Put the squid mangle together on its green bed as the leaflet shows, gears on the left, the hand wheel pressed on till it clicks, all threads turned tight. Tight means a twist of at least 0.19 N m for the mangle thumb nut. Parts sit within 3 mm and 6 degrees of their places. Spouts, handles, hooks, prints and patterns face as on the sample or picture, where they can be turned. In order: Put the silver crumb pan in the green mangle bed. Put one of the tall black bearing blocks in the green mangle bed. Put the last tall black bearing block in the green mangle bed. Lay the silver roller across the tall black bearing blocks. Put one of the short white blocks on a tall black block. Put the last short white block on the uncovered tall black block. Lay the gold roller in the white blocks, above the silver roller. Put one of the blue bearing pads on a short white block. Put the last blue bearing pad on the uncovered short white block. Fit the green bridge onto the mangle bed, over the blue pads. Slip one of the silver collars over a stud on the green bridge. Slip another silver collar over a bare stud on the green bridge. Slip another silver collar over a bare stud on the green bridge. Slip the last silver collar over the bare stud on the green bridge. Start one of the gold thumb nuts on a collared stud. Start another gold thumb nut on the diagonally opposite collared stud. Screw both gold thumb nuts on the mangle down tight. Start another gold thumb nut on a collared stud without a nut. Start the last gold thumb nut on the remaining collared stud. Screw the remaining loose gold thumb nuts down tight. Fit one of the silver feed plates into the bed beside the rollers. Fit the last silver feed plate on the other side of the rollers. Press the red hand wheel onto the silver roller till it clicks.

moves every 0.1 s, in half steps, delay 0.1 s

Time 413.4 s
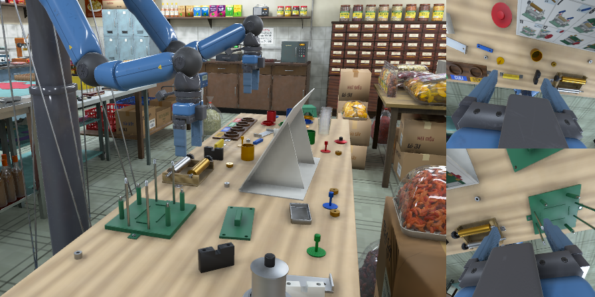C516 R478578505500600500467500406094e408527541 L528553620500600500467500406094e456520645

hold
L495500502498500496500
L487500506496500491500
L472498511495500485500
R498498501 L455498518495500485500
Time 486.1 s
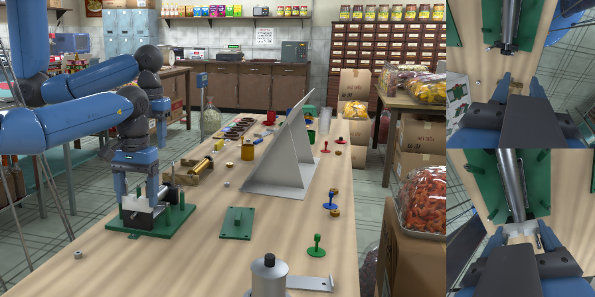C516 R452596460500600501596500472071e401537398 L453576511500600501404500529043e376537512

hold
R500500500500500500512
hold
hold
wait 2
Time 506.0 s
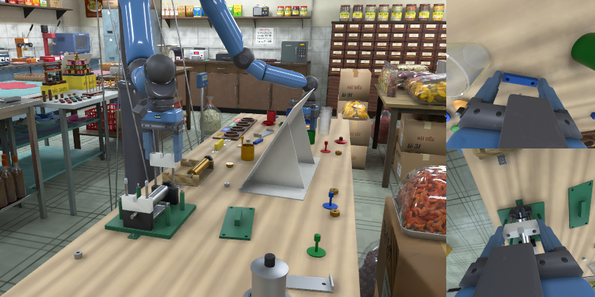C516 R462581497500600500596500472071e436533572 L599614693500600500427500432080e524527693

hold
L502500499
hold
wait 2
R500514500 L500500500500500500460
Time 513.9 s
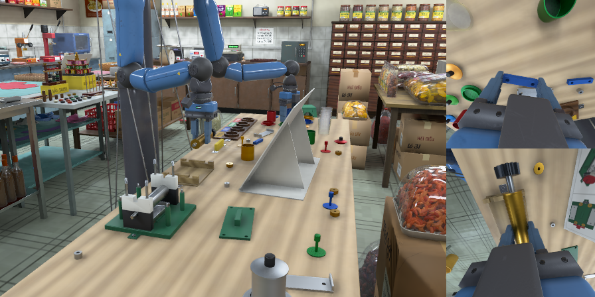C516 R484584560500600499596500472031e419537605 L575596692501600500427501432071e494537693

R508458519 L461486501
R504476509 L480494500
R502490503
hold
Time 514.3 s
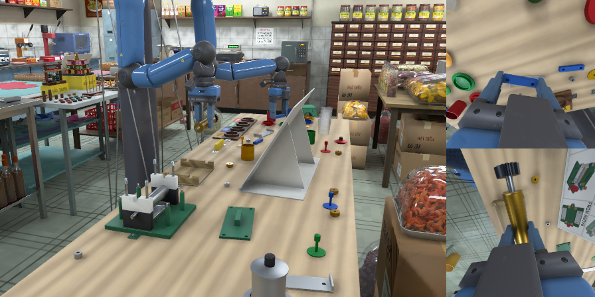C516 R486575564500600500596500472031e420537604 L565592692501600500427500432071e485538693

hold
hold
B500496499
B501489499
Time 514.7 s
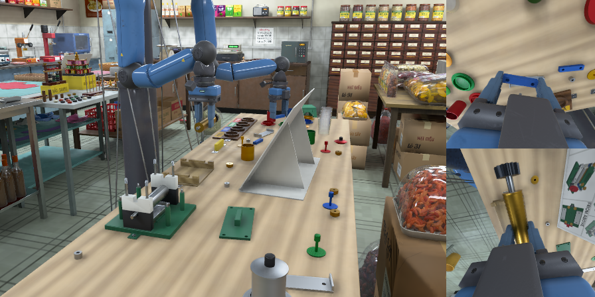C516 R486575564500600500596500472031e420537604 L565593692500600500426500432071e485538693

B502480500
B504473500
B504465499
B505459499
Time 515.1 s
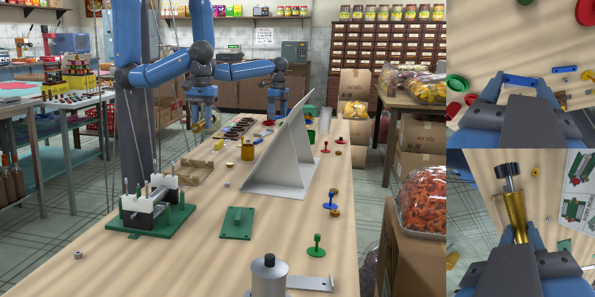C516 R483574558500600499596500472031e417537597 L562593686500600499426500432071e482538686

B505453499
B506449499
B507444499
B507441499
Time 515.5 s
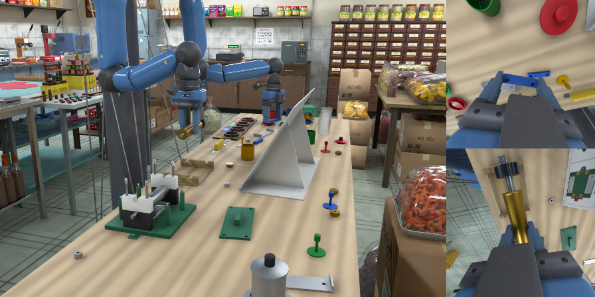C516 R476575542500600500596500471031e408537578 L555593669500600500426500433071e474538667

B507439499
B507438499
B508436499
B508437499
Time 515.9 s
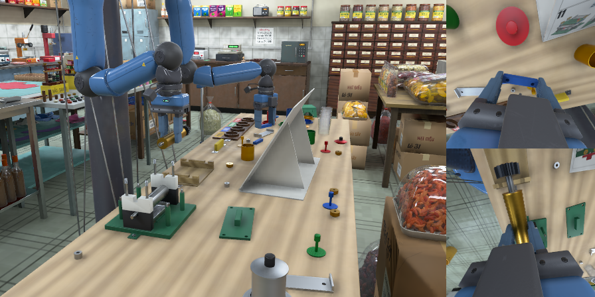C516 R463575514500600500596500471031e397537554 L543593641500600500426500433071e463538643

B507439499
B507442499
B507445499
B506450499
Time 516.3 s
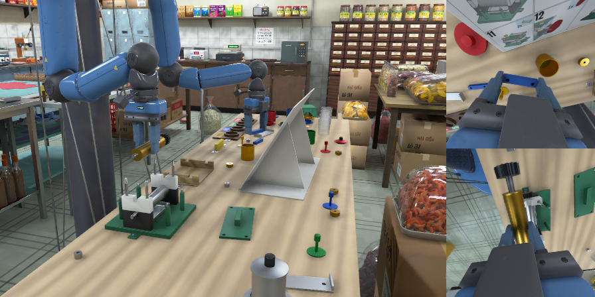C516 R452575489500600500596500471031e386537529 L532592615500600500426500433071e452538617

B505455500
B504462500
B504468499
B503475499
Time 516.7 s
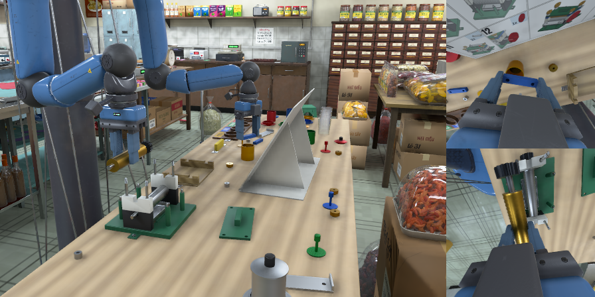C516 R443575470500600500596500471031e377537511 L523592596500600500426501433071e443538599

B502482500
B501491500
hold
hold
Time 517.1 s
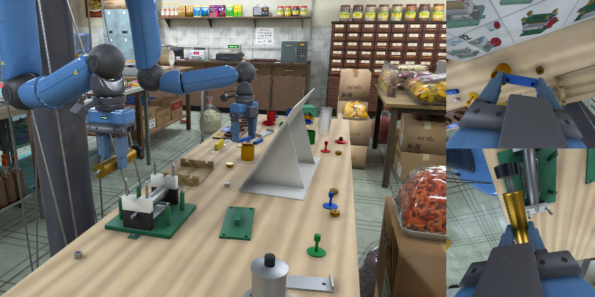C516 R439575462500600500596500470031e374537503 L520592588500600500426501433071e440538591

R497498522
R489502536
R484506542500498500500
R482508543
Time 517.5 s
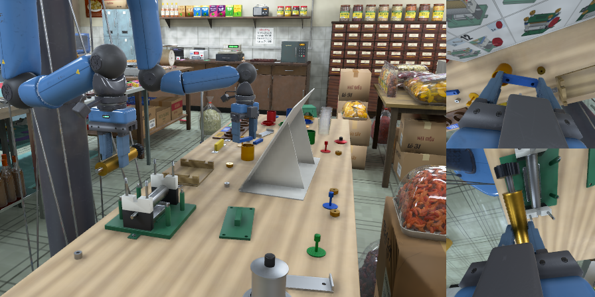C516 R439575466500600500596500470031e371537505 L521593590500600500426500433071e440538591

R486506535
R492502523
R498498511
hold
